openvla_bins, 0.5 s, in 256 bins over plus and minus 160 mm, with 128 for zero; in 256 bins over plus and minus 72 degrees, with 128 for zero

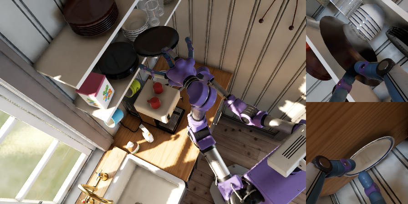R 191 -159 1752, -54 11 83, -76 -49 -43, 14, tips 0 -17 179, 143 0 160, 0 17 179, -146 0 157. L 52 -207 970, -48 -70 53, 20 50 84, 0, tips 0 7 177, 115 0 177, 0 -11 179, -116 0 177. Camera 2530, -15 -42 -89

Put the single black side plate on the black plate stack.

128 128 128 128 128 128 19 128 128 128 128 128 128 128 128 128 128 128 128 84 139 147 129 117 111 0 128 128 128 128 128 128 128 128 128 128 128 128
